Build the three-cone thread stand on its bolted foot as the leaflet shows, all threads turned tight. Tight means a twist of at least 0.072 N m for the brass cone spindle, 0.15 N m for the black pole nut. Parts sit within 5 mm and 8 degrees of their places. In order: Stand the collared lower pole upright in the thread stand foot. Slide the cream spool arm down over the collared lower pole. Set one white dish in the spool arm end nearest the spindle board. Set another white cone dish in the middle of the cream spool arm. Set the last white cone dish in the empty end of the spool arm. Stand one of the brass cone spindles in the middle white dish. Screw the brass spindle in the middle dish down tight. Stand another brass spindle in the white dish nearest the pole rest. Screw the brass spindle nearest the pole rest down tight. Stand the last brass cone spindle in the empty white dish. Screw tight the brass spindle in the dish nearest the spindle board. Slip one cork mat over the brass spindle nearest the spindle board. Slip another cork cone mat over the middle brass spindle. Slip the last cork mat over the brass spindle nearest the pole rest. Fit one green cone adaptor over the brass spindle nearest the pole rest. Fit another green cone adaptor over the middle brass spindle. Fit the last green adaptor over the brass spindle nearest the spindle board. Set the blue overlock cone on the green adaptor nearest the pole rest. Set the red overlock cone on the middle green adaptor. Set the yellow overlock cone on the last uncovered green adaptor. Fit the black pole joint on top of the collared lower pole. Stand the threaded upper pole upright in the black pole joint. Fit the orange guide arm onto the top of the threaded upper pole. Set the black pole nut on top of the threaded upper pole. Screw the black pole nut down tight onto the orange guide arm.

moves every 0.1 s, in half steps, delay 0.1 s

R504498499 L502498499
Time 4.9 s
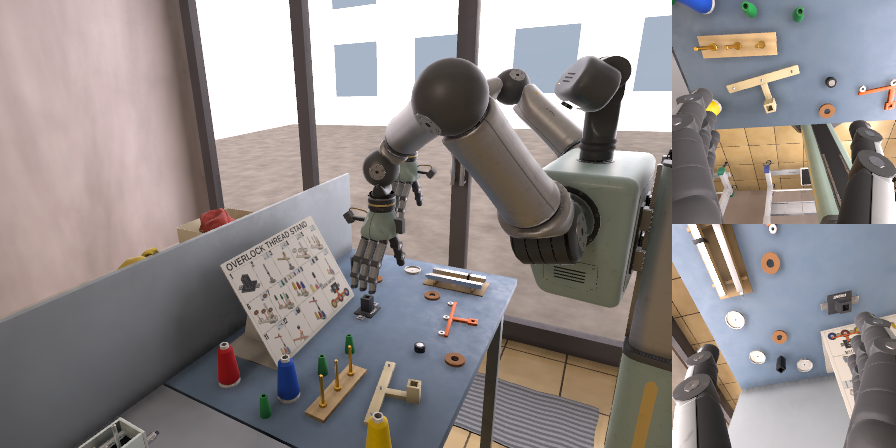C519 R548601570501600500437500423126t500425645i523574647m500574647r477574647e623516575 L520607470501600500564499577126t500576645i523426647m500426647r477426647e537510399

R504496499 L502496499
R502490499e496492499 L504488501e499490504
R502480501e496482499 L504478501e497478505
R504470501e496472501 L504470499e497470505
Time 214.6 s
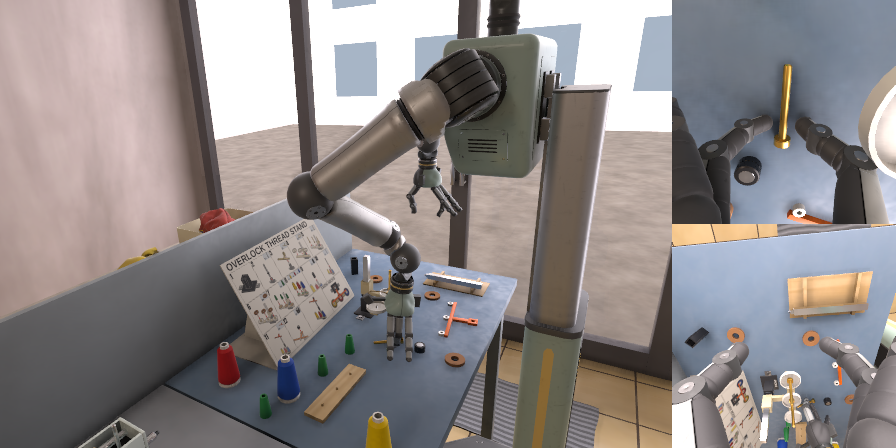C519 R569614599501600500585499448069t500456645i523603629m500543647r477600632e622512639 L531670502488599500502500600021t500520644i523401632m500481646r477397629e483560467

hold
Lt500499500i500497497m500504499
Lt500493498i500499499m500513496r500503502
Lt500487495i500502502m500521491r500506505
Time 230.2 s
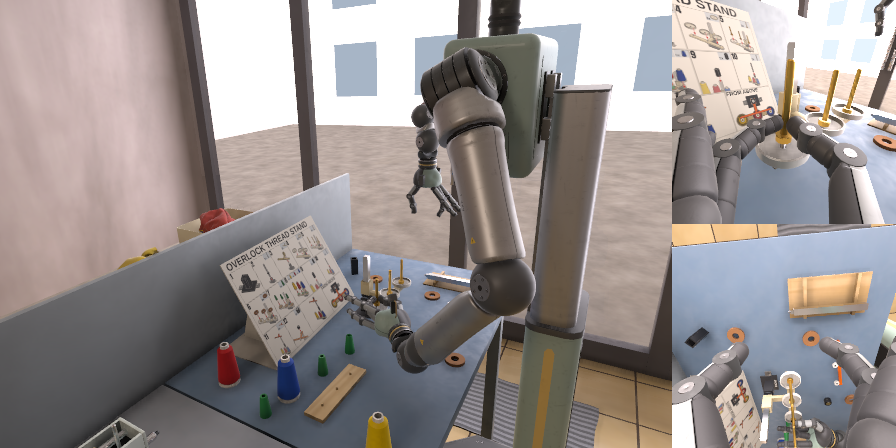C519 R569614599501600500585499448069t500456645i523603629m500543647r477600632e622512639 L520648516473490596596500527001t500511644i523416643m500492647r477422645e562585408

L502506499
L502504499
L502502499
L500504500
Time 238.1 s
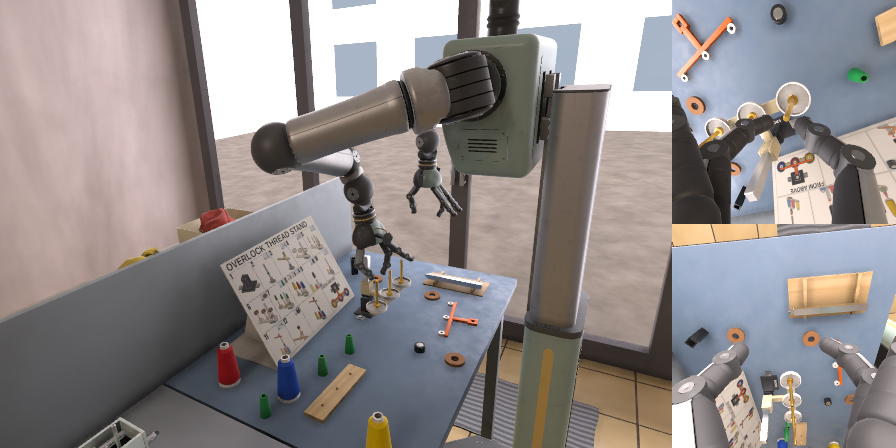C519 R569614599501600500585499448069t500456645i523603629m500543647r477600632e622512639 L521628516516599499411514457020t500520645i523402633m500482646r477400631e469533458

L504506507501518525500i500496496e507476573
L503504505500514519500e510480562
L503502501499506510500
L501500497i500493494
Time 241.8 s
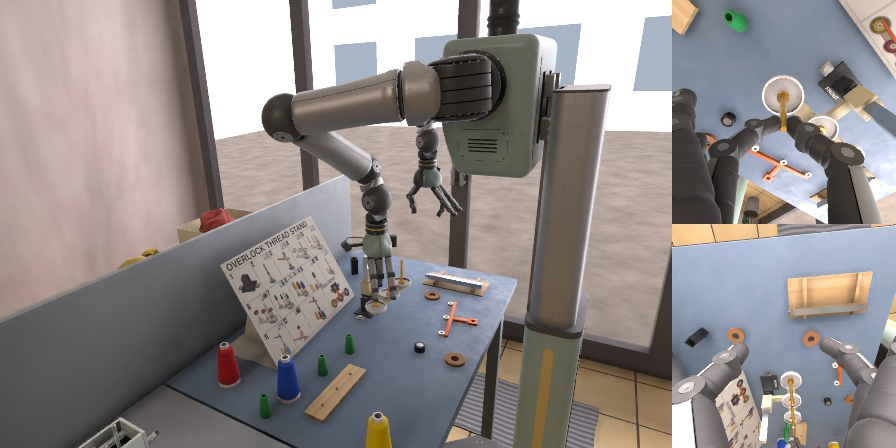C519 R569614599501600499585499448069t500456645i523603629m500543647r477600632e622512639 L521636517499600500495500600001t500510645i523415642m500491646r477415642e472521481

L497498499498602501500e500500500
L500498500499602503500i500503501r500503501
L501500502500602500500e501498502
L499500503500602500500i500503501r500503501e500504496
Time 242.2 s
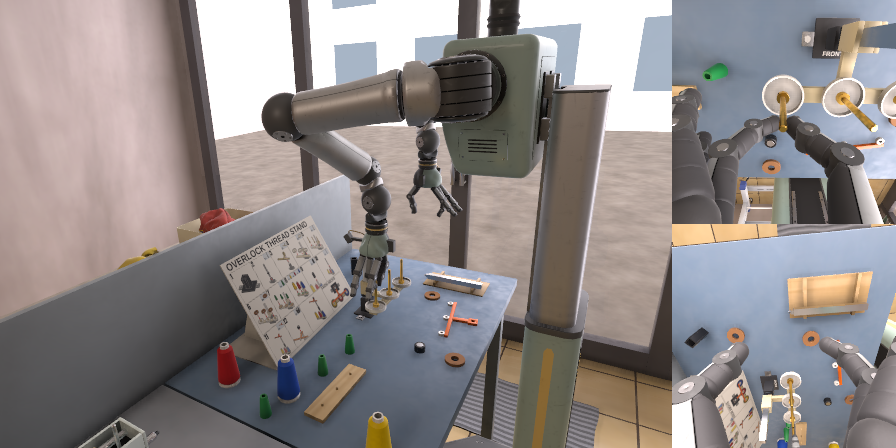C519 R569614599501600500585499448069t500456645i523603629m500543647r477600632e622513639 L521636516499600500566500575001t500509645i523418644m500490646r477419644e472520482

L499500503500602500500
L499500503501602502500
L500498504501602502500
L500500504498594501500
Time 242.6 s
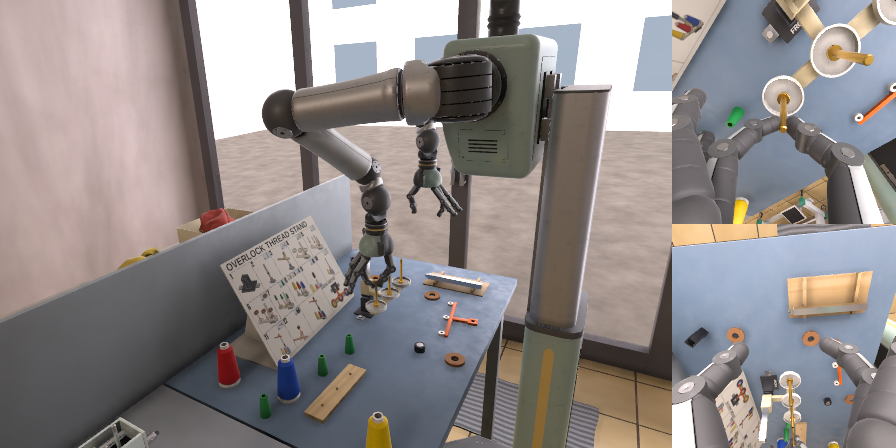C519 R569614599501600500585499448069t500456645i523603629m500543647r477600632e622513639 L521636516499600500600501508002t500510645i523421645m500490646r477422645e472519483

L500500504500558500500
L500500504503522501500
hold
hold
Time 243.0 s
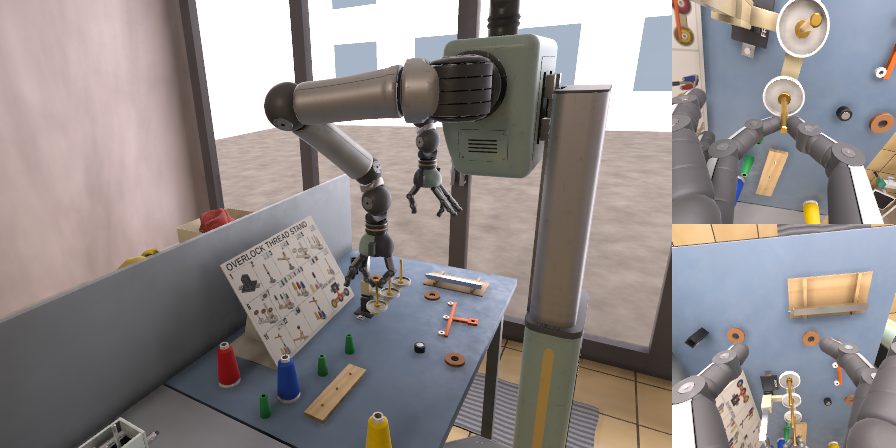C519 R569614599501600500585499448069t500456645i523603629m500543647r477600632e622513639 L521636516499600500593501463002t500510645i523421645m500491646r477422645e473516486

L501500497500500500500
hold
hold
L501498502
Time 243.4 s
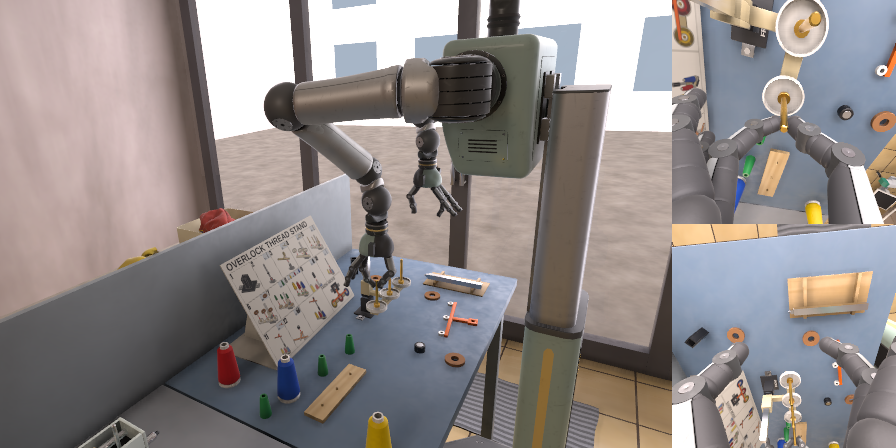C519 R569614599501600500585499448069t500456645i523603629m500543647r477600632e622513639 L521636516499600500593501462002t500510645i523421645m500491646r477422645e473516486

L501498497500500500500
hold
hold
hold
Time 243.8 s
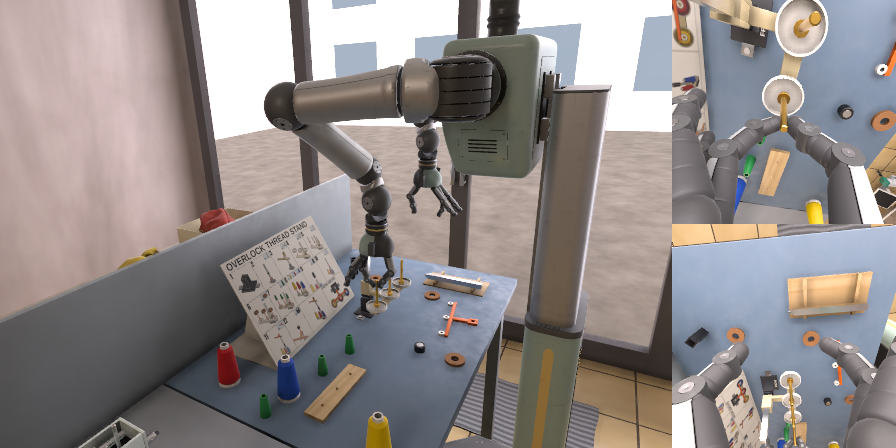C519 R569614599501600499585499448069t500456645i523603629m500543647r477600632e622513639 L521636516499600500592501462002t500510645i523421645m500491646r477422645e473516486

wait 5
L501500502t500492497i500501500m500511496
L501498506500498500500t500499499i500501500m500502499
Lt500501500i500499500m500499500
L500498504503490501500i500499500
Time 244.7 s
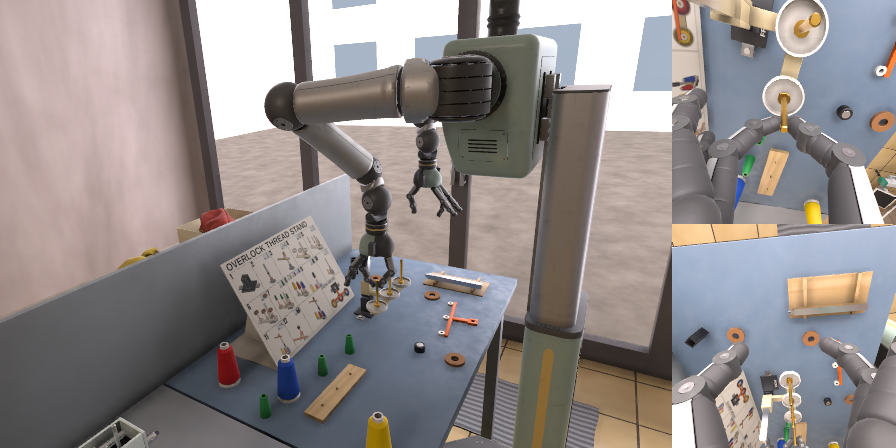C519 R569614599501600500585499448069t500456645i523603629m500543647r477600632e622513639 L521636516499600500593501463004t500512645i523422645m500490646r477422645e473516486

L499498503503454501500t500500499m500499500
L499500498502416499500t500500499m500499500
L499500494502396499500t500504500m500496500
L501500494502394499500t500506500i500489494m500495500r500489494
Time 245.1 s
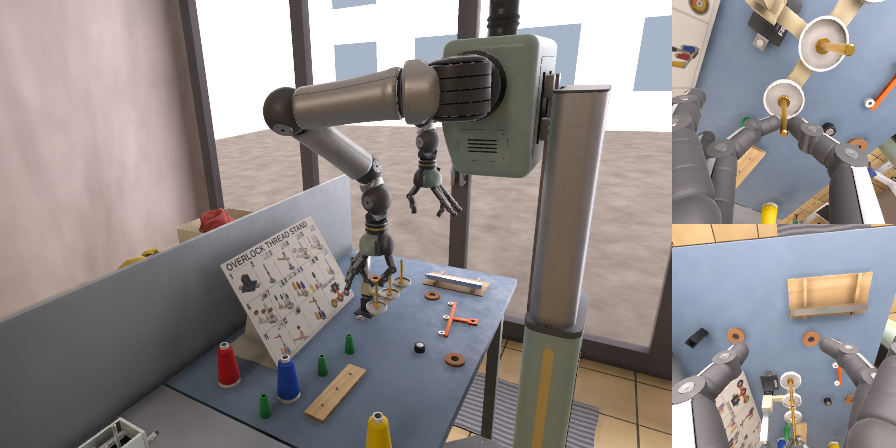C519 R569614599501600499585499448069t500456645i523603629m500543647r477600632e622513639 L521636517499600501600501505006t500513645i523421645m500489646r477422645e472518484

L503500493502394499500i500486492r500486492
L501500494502394499500t500503500i500484490r500486492e497518483
L502498496502394499500i500487491r500488492
L502498499502394499500i500490492r500490493
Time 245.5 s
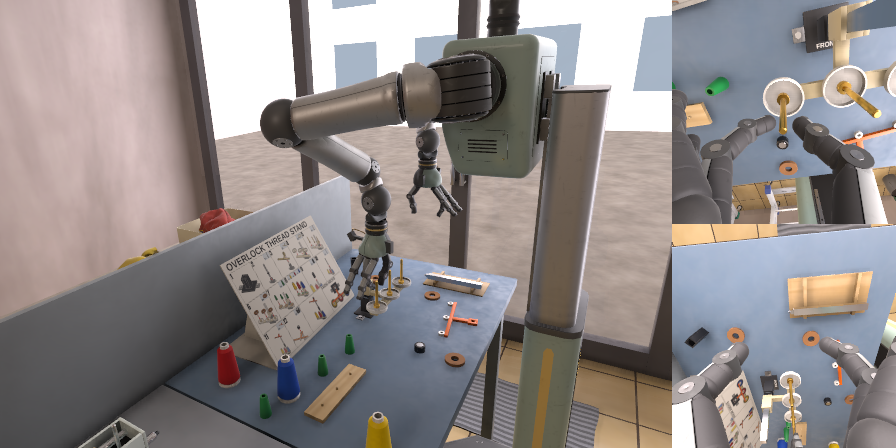C519 R569614599501600500585499448069t500456645i523603629m500543647r477600632e622513639 L521636517499600501566500575016t500518645i523407636m500484646r477408637e471524479

L501500497502392499500i500493495r500491493
L501500497502394499500
L502500496500394500500i500498498
L502498496500394500500
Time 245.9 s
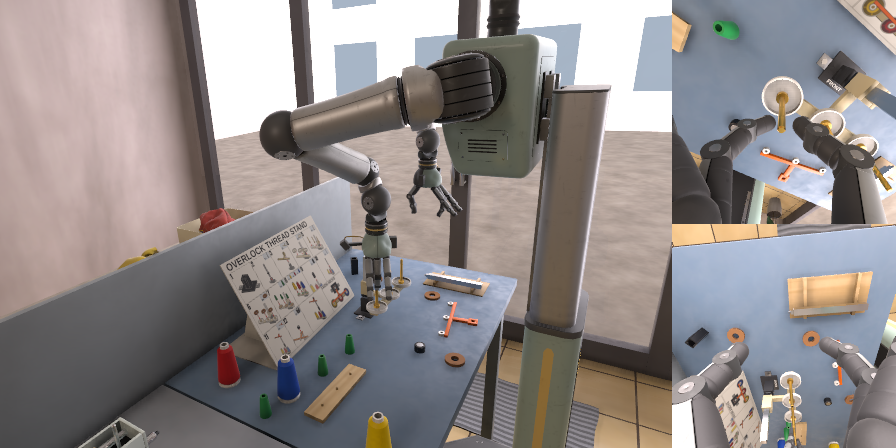C519 R569614599501600499585499448069t500456645i523603629m500543647r477600632e622513639 L521636517500600501492499600016t500518645i523398630m500484646r477398630e471529474

L501498497502394499500e502516487
L501500497502392499500
L501500497503394501500
L503498498503394501500
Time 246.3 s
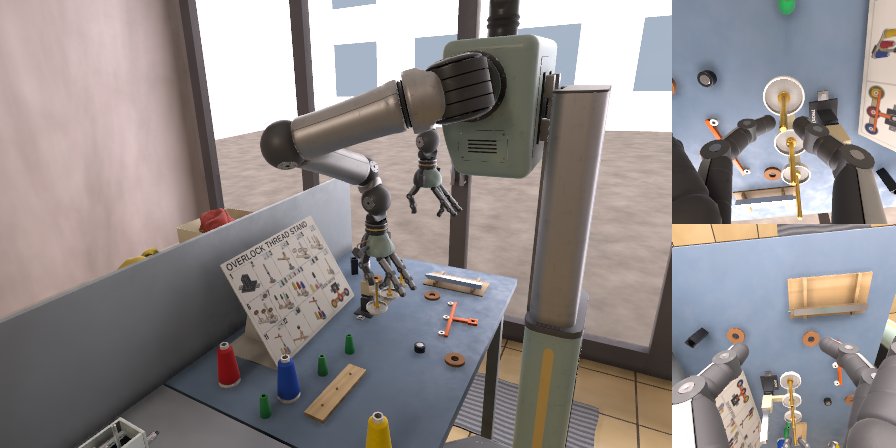C519 R569614599501600499585499448069t500456645i523603629m500543647r477600632e622513639 L521636517500600501422499563016t500518645i523398629m500484646r477398629e471534472

L501498497502394499500e504510495
L501500497502394499500e500492507
L500500500502392499500
L501498497502402499500
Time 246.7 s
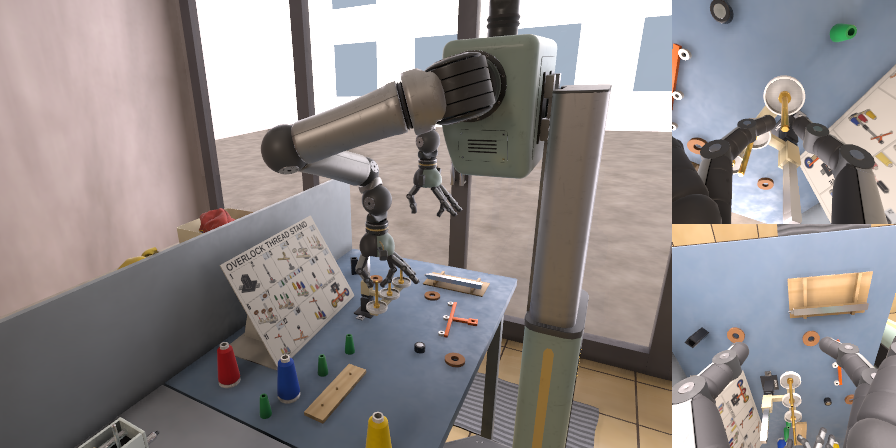C519 R569614599501600500585499448069t500456645i523603629m500543647r477600632e622513639 L521636517499600501401499488016t500518645i523398629m500484646r477398629e472536470

L500498496500438500500
L501498497500476500500
hold
hold
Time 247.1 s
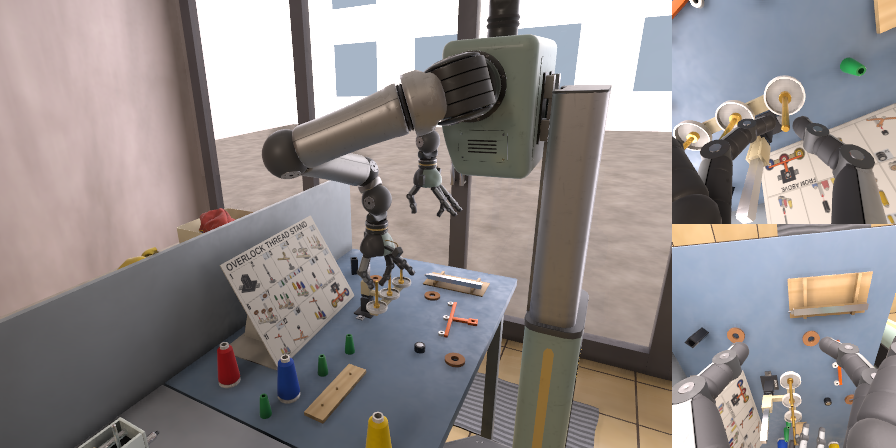C519 R569614599501600500585499448069t500456645i523603629m500543647r477600632e622513639 L521636517499600501412500452016t500518645i523398629m500484646r477398629e472538469

L502502496t500498500
L501504494t500495500m500504500
L500502496502500499500
Lt500495500
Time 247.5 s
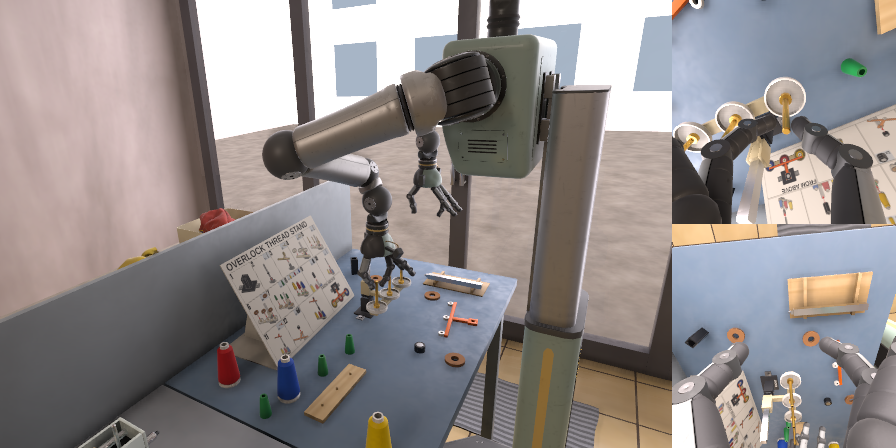C519 R569614599501600499585499448069t500456645i523603629m500543647r477600632e622513639 L521637517499600501412500452012t500516645i523398629m500486646r477398629e472538469

Lt500495500m500504500
L502498496500502500500t500495500m500504500
Lt500501500
L502498499500506500500t500498499m500502499e499492506
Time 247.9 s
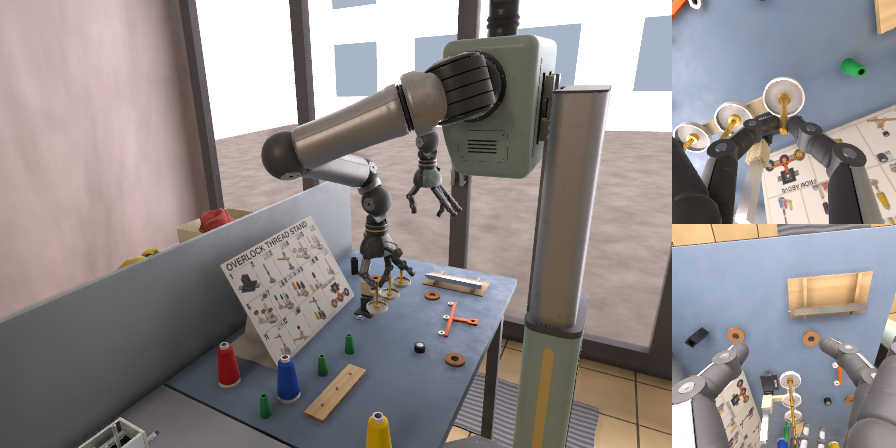C519 R569614599501600499585499448069t500456645i523603629m500543647r477600632e622513639 L521636517500600501412500453005t500512645i523398629m500489647r477398629e472538468

L502500499500544500500t500493497i500502502m500509496r500503503e499486510
L501500497500584500500t500487495i500504504m500515493r500506505
L501498497498604501500t500486494i500506505m500517492
L502498496499606503500i500506505r500506505
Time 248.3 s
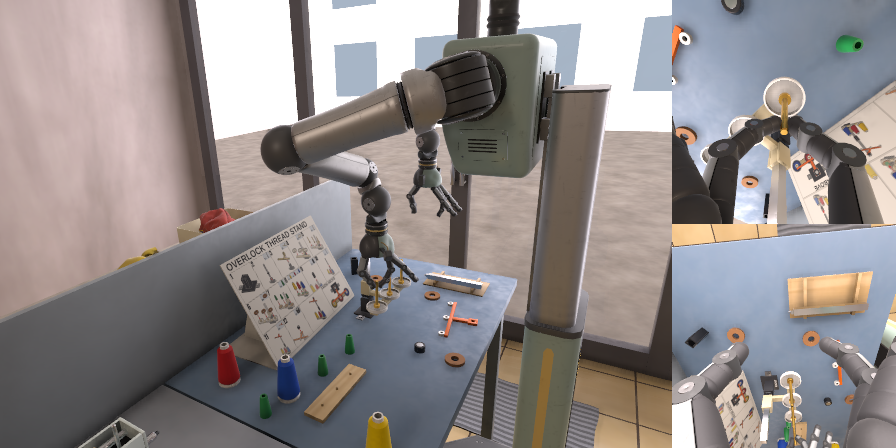C519 R569614599501600499585499448069t500456645i523603629m500543647r477600632e622512639 L521637517500600501400500492003t500511645i523400631m500491646r477401633e472536470

L501498497501608502500t500487494i500506505m500517492r500506505e498476515
L501498497500608500500i500507505r500507505
L501498497498606501500i500507505
L501500497498606501500i500507504
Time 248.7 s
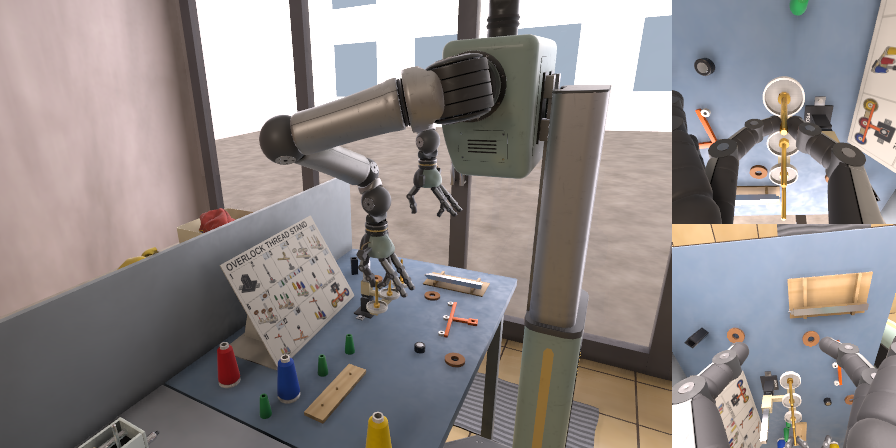C519 R569614599501600499585499448069t500456645i523603629m500543647r477600632e622513639 L521637517500600501425499567002t500511645i523408637m500491646r477409638e471531473

L501500497499608503500i500507504r500505503e500476519
L501498497501606502500i500507504r500505503
L501498497500608500500i500507504r500505503
L501498497498606501500e502472522
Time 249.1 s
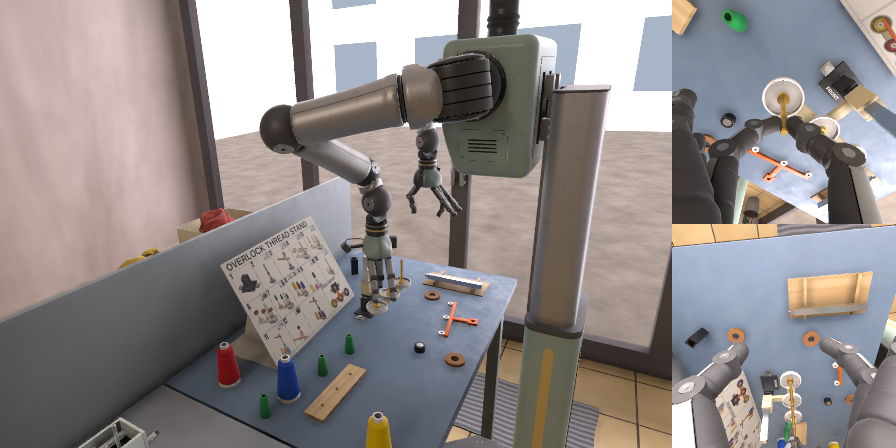C519 R569614599501600499585499448069t500456645i523603629m500543647r477600632e622513639 L521637517500600501497499600002t500511645i523416642m500491646r477414642e471526476

L500498500499606503500i500504502r500503501
L500498500499606503500
L502500499498606501500i500502501r500503501e501500502
L499500498500606500500i500502501r500504502
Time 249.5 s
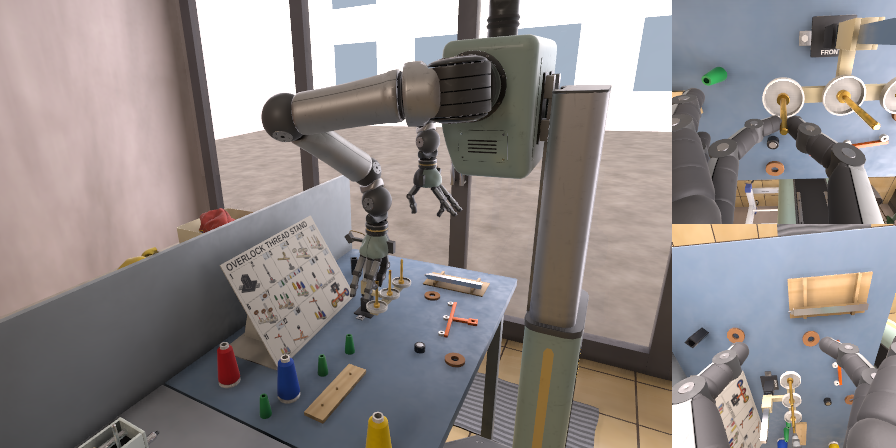C519 R569614599501600499585499448069t500456645i523603629m500543647r477600632e622513639 L521637517499600501569500572002t500511645i523420644m500491646r477418643e472521481

L499500498500606500500e496504490
L499498498499608503500
L500498500499606503500
L501498502498600501500
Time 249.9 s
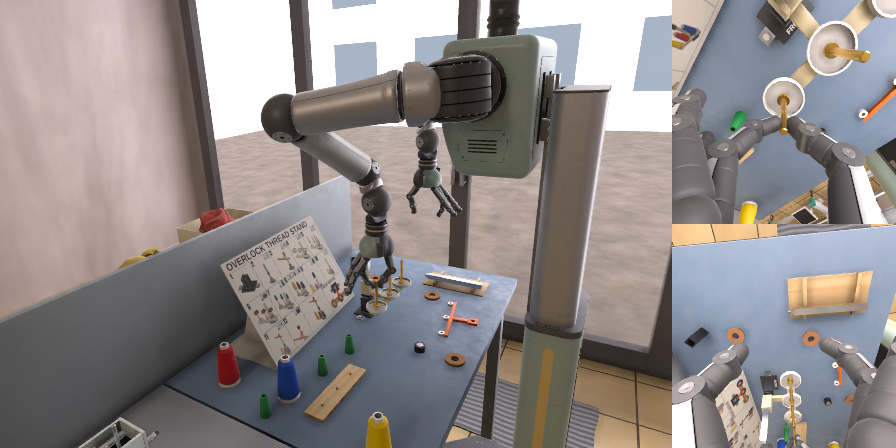C519 R569614599501600500585499448069t500456645i523603629m500543647r477600632e622513639 L520637516499600501600501500002t500511645i523422645m500491646r477421645e472521481

L503500501500562500500
L502500499500522500500
hold
hold
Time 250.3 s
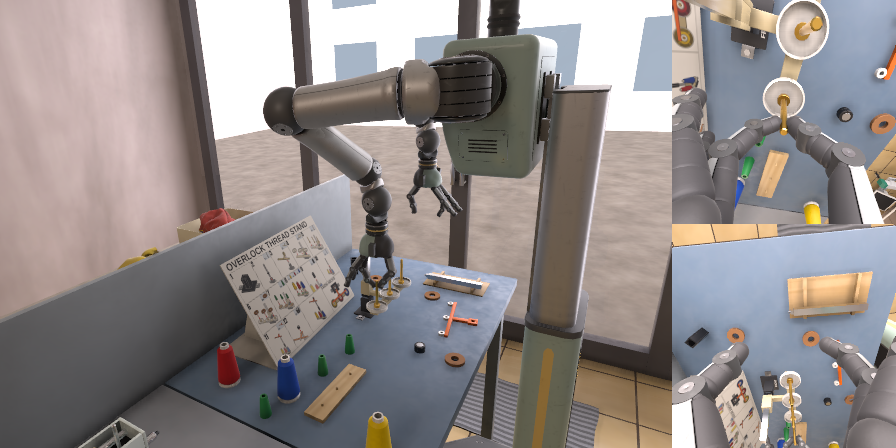C519 R569614599501600500585499448069t500456645i523603629m500543647r477600632e622513639 L521637517499600501593501463002t500511645i523422645m500491646r477421645e472518484

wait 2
Lt500494497m500509496
L500498500502500499500t500499500m500501500
Lt500501500m500499500
L499500498500490500500
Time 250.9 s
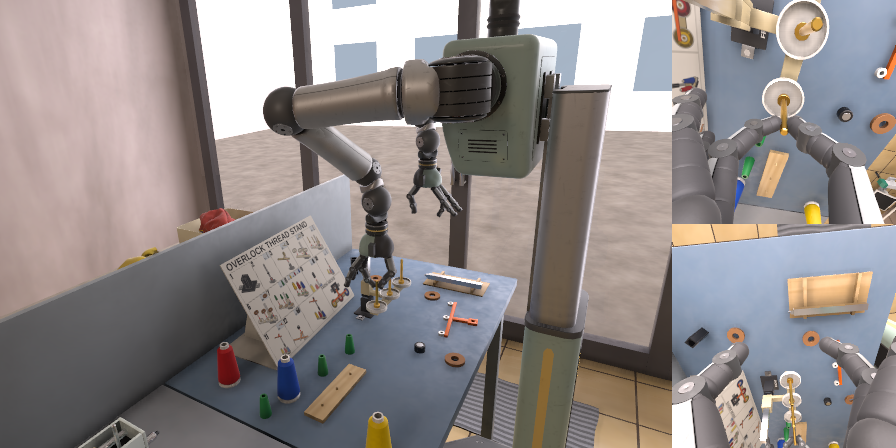C519 R569614599501600499585499448069t500456645i523603629m500543647r477600632e622513639 L521637517500600501593501463003t500512645i523422645m500490646r477421645e472518484

L501500497500452500500t500500499m500499500
L501498497502414499500t500501500m500499500
L500498496502398499500t500505500i500498499m500495500r500498499
L500500493502394499500t500506499i500487493m500495500r500488493
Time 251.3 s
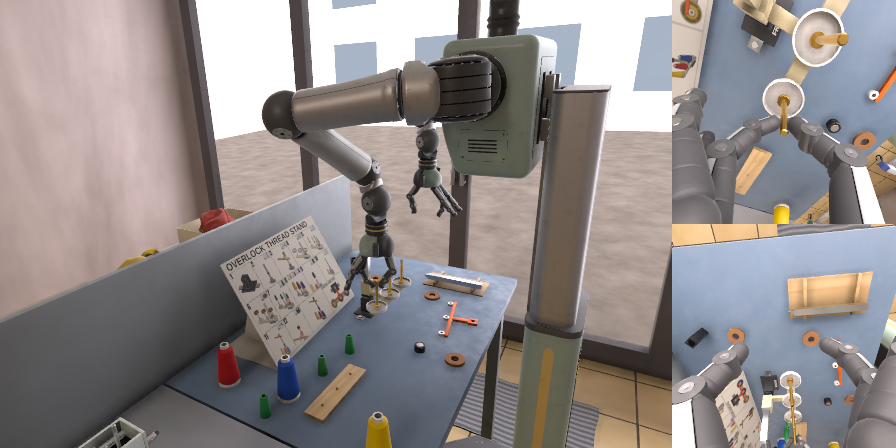C519 R569614599501600499585499448069t500456645i523603629m500543647r477600632e622513639 L521637517500600501600500495006t500513645i523422645m500489646r477421645e472520481

L501500494502394499500i500483490r500482489
L502500496502392499500t500502500i500483489r500482488
L501500497502392499500
L501500497502394499500i500492493r500492494
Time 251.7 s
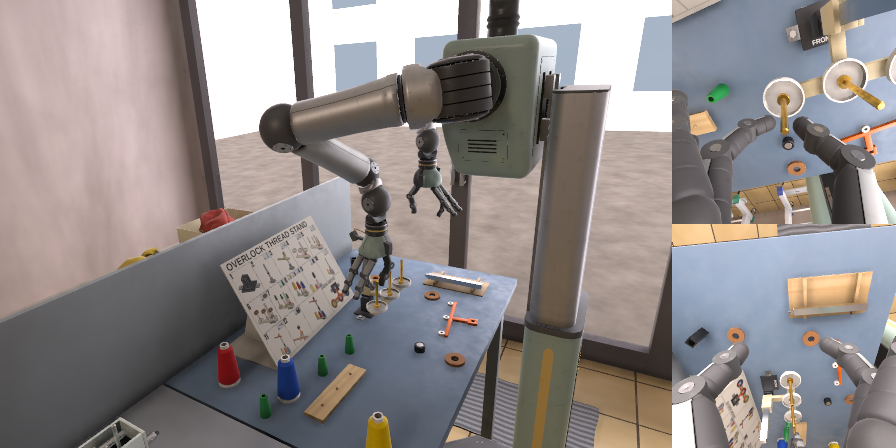C519 R569614599501600500585499448069t500456645i523603629m500543647r477600632e622513639 L521637517500600501573499568016t500518644i523406637m500484646r477406636e471527476

L502498496499394498500i500495495e500516488
L502498496501394497500i500496496
L502498499502394499500r500499499
L502500496500394500500
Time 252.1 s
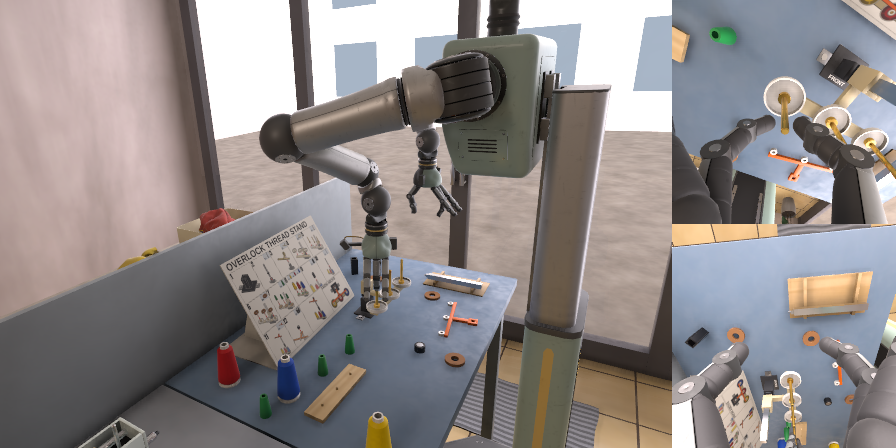C519 R569614599501600499585499448069t500456645i523603629m500543647r477600632e622512639 L521637517500600501501499600016t500518645i523399630m500484646r477398630e471531472

L501500497500394500500
L501500497502394499500
L501500497502394499500r500498498e503516489
L501500497502394499500e501500502
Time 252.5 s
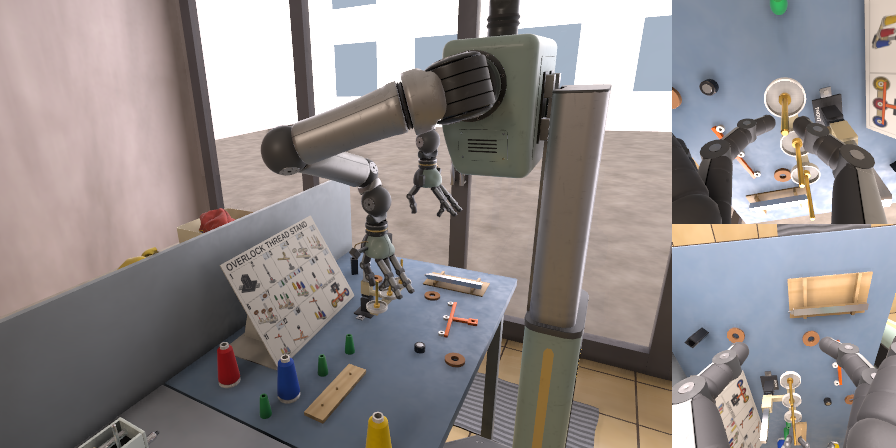C519 R569614599501600499585499448069t500456645i523603629m500543647r477600632e622513639 L521637517500600501429499571016t500518645i523398629m500484646r477399631e472537469

L502498499502394499500e500492507
L502498499502392499500
L502498499502392499500e500500500
L501498497502400499500e499492506
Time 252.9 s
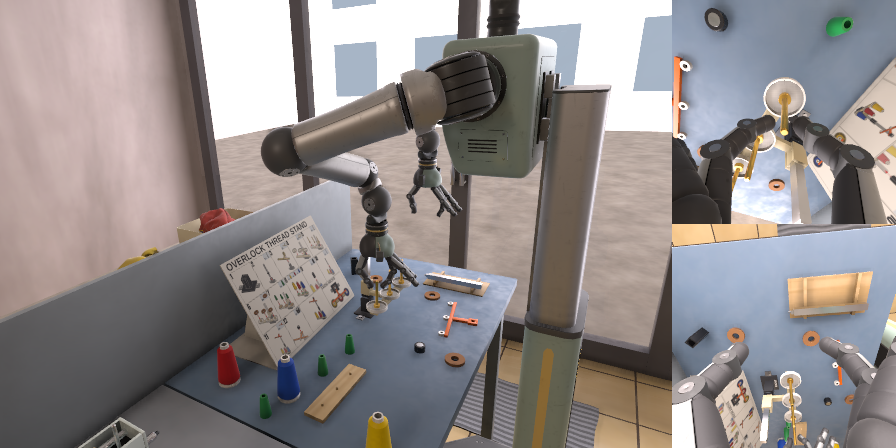C519 R569614599501600499585499448069t500456645i523603629m500543647r477600632e622513639 L521637517500600501400500498016t500518645i523398629m500484646r477399631e472537469

L501498497500438500500
L501500497500478500500
hold
hold
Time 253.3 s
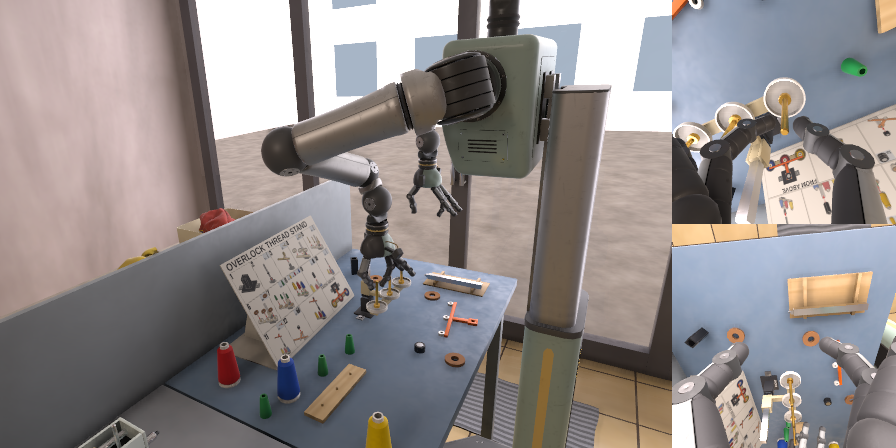C519 R569614599501600499585499448069t500456645i523603629m500543647r477600632e622513639 L521637517499600501412500452016t500518645i523398629m500484646r477399631e472537470

L501498497t500498500m500501500r500498498
L499496498498500501500t500495500m500504500
Lt500495500
Lt500495500m500504500
Lt500495500m500504500
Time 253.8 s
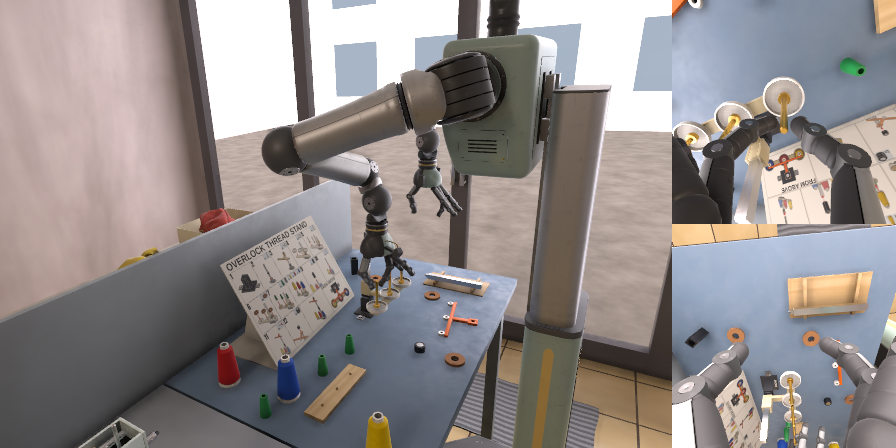C519 R569614599501600499585499448069t500456645i523603629m500543647r477600632e622513639 L521636517499600500412499452011t500515645i523398629m500486646r477400631e472536470

Lt500495500m500504500
Lt500499500m500504500
L503500498500506500500t500497498m500504498r500498498
L503500498500544500500t500492496i500502502m500511495r500501500
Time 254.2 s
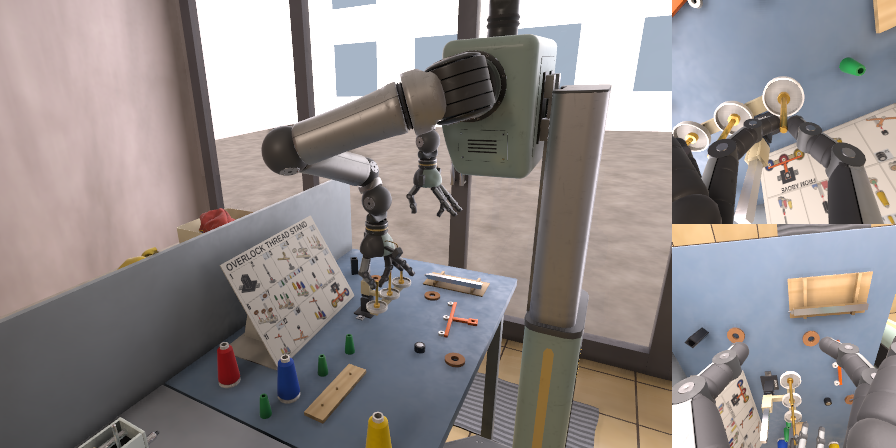C519 R569614599501600499585499448069t500456645i523603629m500543647r477600632e622513639 L521636517499600500412499453005t500512646i523398629m500489647r477400631e472536470

L501500497499586498500t500487494i500505504m500517492r500504503
L501498497497604499500t500487494i500506505m500517492r500506504e497478514
L501498497498606501500i500506505r500505504
L501498497500606500500i500506505m500517492r500503502e498474515
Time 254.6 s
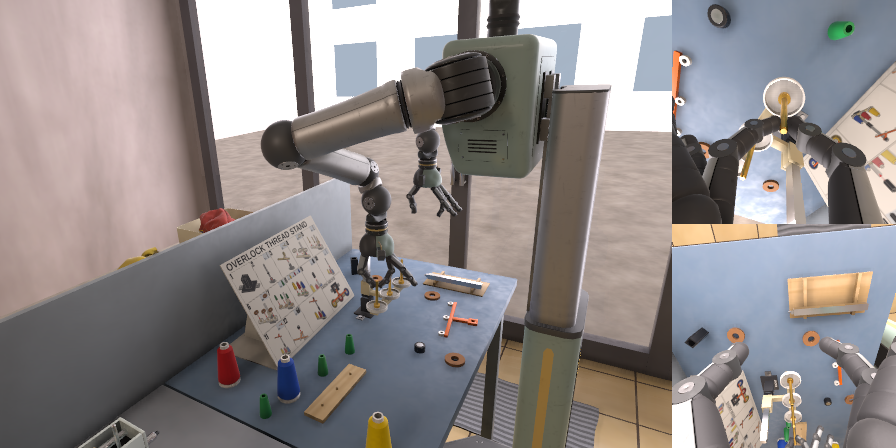C519 R569614599501600499585499448069t500456645i523603629m500543647r477600632e622513639 L521636517499600500401499512002t500511644i523403633m500491646r477408638e472534472

L501500497500608500500i500507505
L501500497500608500500i500507504r500501500
L501498497498606501500i500507504r500503502
L501498497498606501500i500507504r500505503e501474521
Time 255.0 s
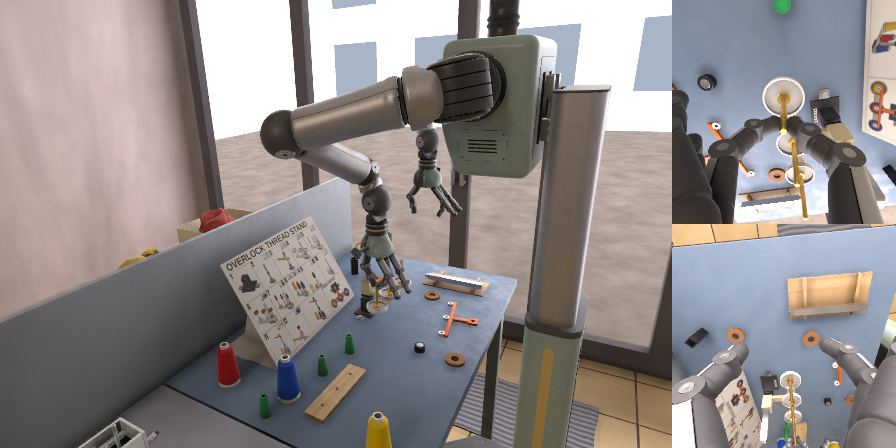C519 R569614599501600499585499448069t500456645i523603629m500543647r477600632e622513639 L521637517499600500440499580002t500511644i523411639m500491646r477411640e471529475

L499498498500608500500i500507504r500505503
L499498498500608500500i500506503r500502501
L499498498498608501500i500506503r500502501e503470524
L502498499498606501500
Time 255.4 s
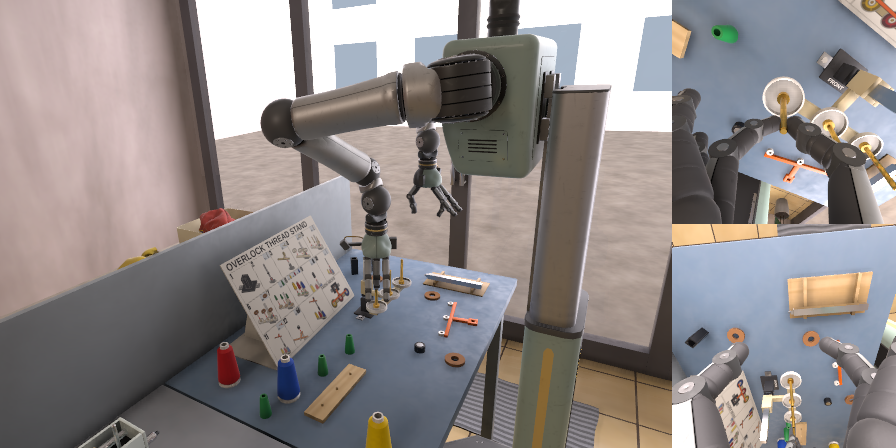C519 R569614599501600500585499448069t500456645i523603629m500543647r477600632e622513639 L521637517499600500516500599002t500510644i523418643m500490646r477415642e471524479

L502498499500606500500e501496502
L500500500500606500500i500502501r500502501
L499500498500608500500e501502497
L498498501498608501500e499502498
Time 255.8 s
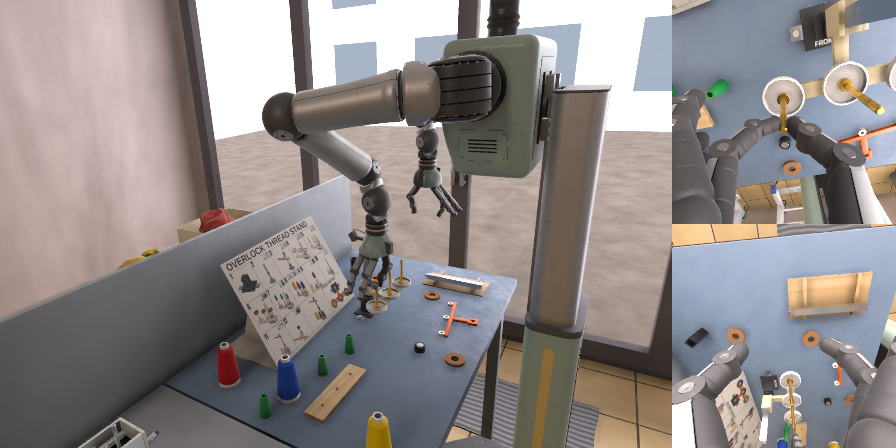C519 R569614599501600499585499448069t500456645i523603629m500543647r477600632e622513639 L521637517499600500582501557002t500510644i523421644m500490646r477417643e472521482

L500500500498606501500
L500500500500606500500r500502501
L501498502500600500500
L501498502500560500500
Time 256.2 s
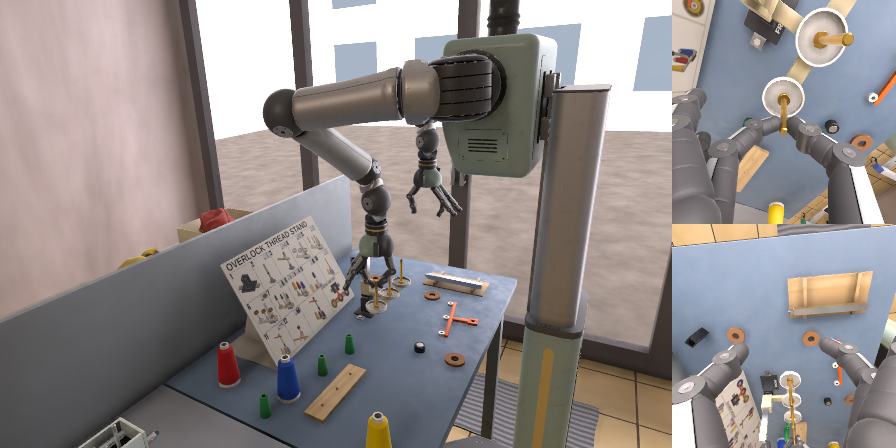C519 R569614599501600500585499448069t500456645i523603629m500543647r477600632e622512639 L521637517499600500598501481002t500511644i523422645m500491646r477418644e472519483

L501500502500522500500
L500500500
hold
hold
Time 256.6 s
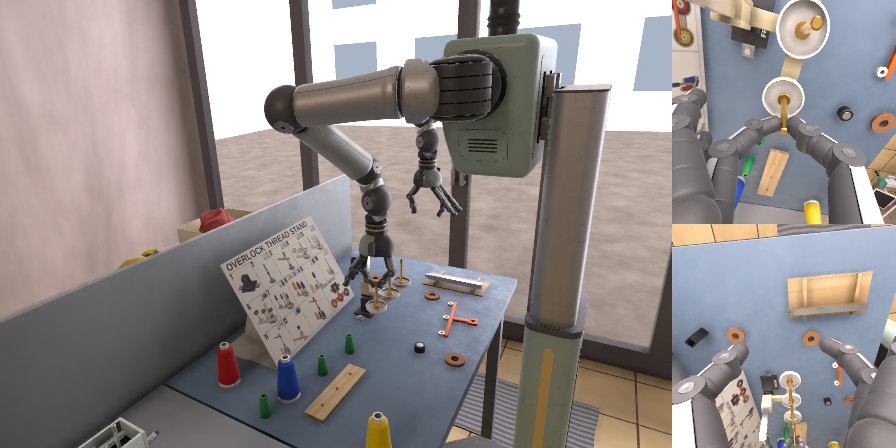C519 R569614599501600500585499448069t500456645i523603629m500543647r477600632e622512639 L521637517499600500593501463002t500511644i523422645m500491646r477419644e473517485

hold
L501498497500500500500
hold
L502500499
hold
L501498497
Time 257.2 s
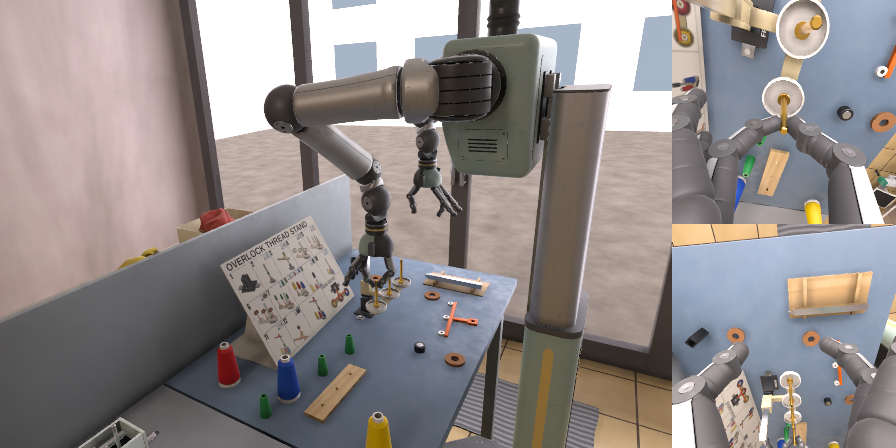C519 R569614599501600499585499448069t500456645i523603629m500543647r477600632e622512639 L521637517499600500593500462002t500511644i523422645m500491646r477419644e473517485

hold
hold
L501500497500500500500
Lt500491496m500513494
L500500500t500497499m500505498
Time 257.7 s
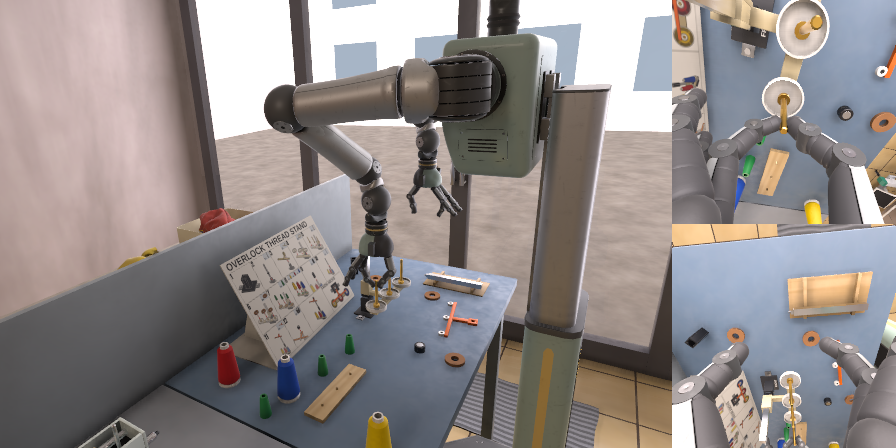C519 R569614599501600499585499448069t500456645i523603629m500543647r477600632e622512639 L521637517499600500593501463002t500511644i523422645m500491646r477419644e473517485

L501500502t500501500m500499500
L501498502503498501500
L500498500503490501500m500499500
L501498497502454499500t500500499m500499500
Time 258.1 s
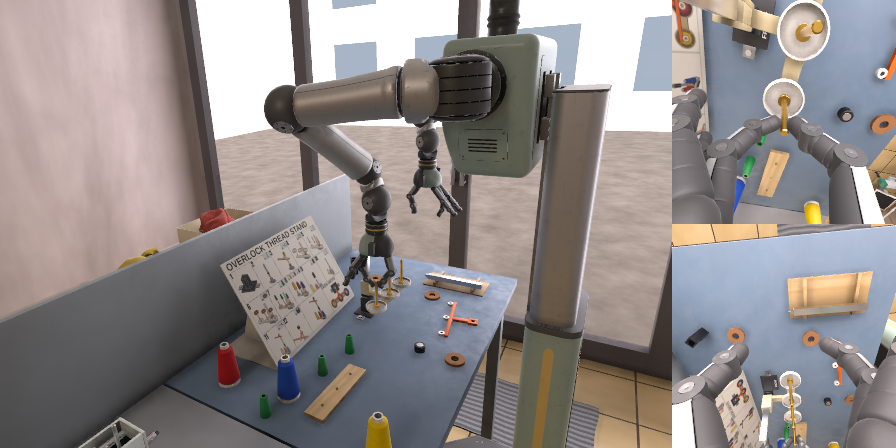C519 R569614599501600499585499448069t500456645i523603629m500543647r477600632e622512639 L521636517499600501593501464006t500513645i523422645m500489646r477419644e473517485

L501500494502416499500t500503500m500497500
L501500494502398499500t500505500m500496500
L499500494500394500500i500496498r500496498
L500498496500394500500i500487493m500497500r500488493
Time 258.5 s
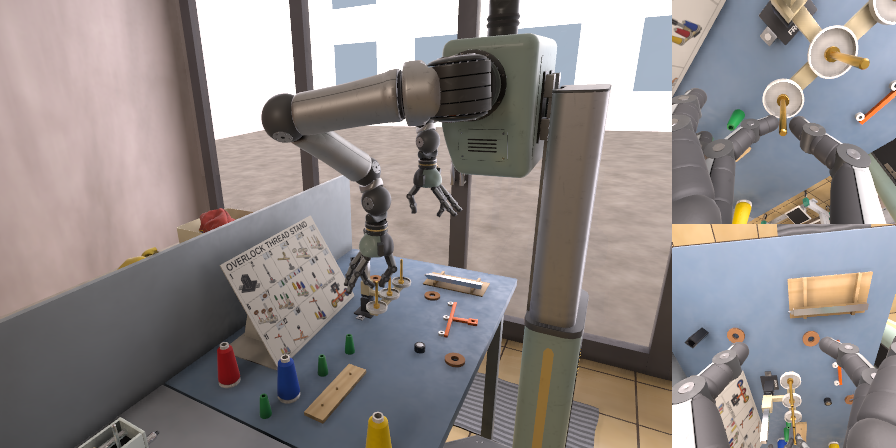C519 R569614599501600499585499448069t500456645i523603629m500543647r477600632e622512639 L521637517499600501597500525011t500515645i523422645m500487646r477419644e472521481

L502498496502394499500t500502500i500486492r500487492e498520482
L503500498502392499500i500487492r500489492
L501500497503394501500i500489492r500491493
L501500497503394501500i500491493r500491493
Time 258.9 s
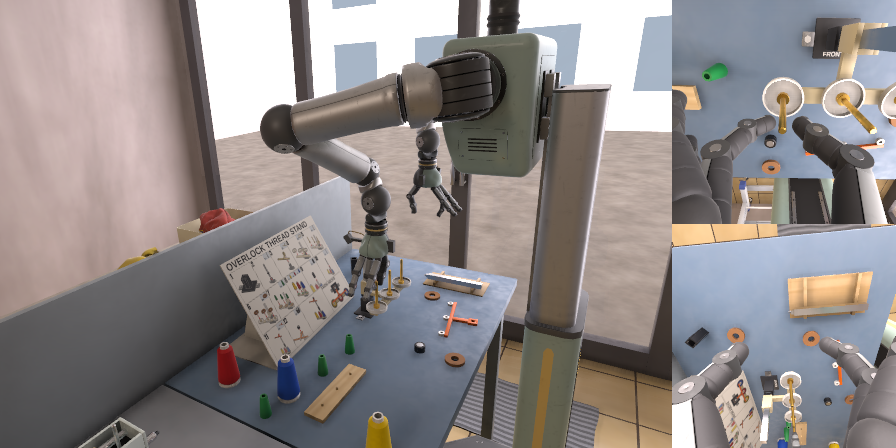C519 R569614599501600499585499448069t500456645i523603629m500543647r477600632e622512639 L521637517500600500550500587015t500518645i523407636m500484646r477406636e471526477

L502498496502392499500i500493495
L502500496500394500500i500495497e500520488
L501500497500394500500i500497498r500499499
L502498499503394501500
